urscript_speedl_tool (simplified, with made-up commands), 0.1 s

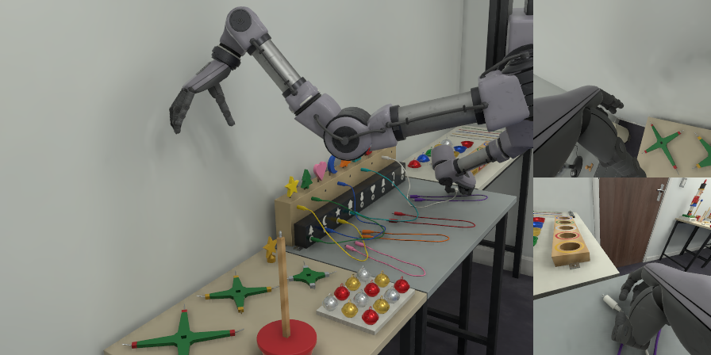R 638 797 1953, -7 89 44, 99 2 12, 9, tips 15 29 108, 22 63 110, 5 43 75, -11 40 66, -27 38 59. L -156 309 1235, 2 99 -10, 98 0 19, 96, tips 15 12 123, 26 -105 124, 5 -106 125, -16 -106 122, -40 -102 103. Base. Camera 806, -2 34 94, 100 6 0

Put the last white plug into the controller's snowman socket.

right: speedl(in_tool([0.000, 0.005, 0.036, 0.00, 0.00, 0.00]), a=5)
right: rq_move(232)
right: set_thumb([0.000, 0.000, 0.000])
right: set_index([0.000, 0.000, 0.000])
right: set_middle([0.000, 0.000, 0.000])
right: set_ring([0.000, 0.000, 0.000])
right: set_little([0.000, 0.000, 0.000])
left: speedl(in_tool([0.000, 0.000, 0.000, 0.00, 0.00, 0.00]), a=5)
left: rq_move(0)
left: set_thumb([0.000, 0.000, 0.000])
left: set_index([0.000, 0.000, 0.000])
left: set_middle([0.000, 0.000, 0.000])
left: set_ring([0.000, 0.000, 0.000])
left: set_little([0.000, 0.000, 0.000])
set_base([0.000, 0.000, 0.00])
